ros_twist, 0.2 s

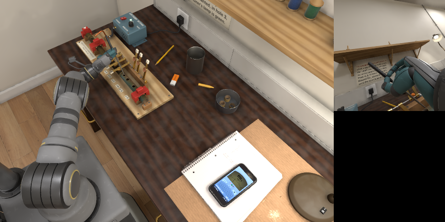R 461 473 143, 86 50 -10, 46 -68 57, 0, tips 16 30 91, 16 45 91, 5 38 52. Base. Camera 157 -303 884, 33 45 -83, 80 -60 0

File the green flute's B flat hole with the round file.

twist: {linear: {x: 0.000, y: -0.011, z: -0.032}, angular: {x: 0.00, y: 0.00, z: 0.00}}
gripper: {position: 0.000}
thumb: {thumb_x: 0.000, thumb_y: 0.000, thumb_z: 0.000}
index: {index_x: 0.000, index_y: 0.000, index_z: 0.000}
middle: {middle_x: 0.000, middle_y: 0.000, middle_z: 0.000}
cmd_vel: {linear: {x: 0.000, y: 0.000}, angular: {z: 0.00}}
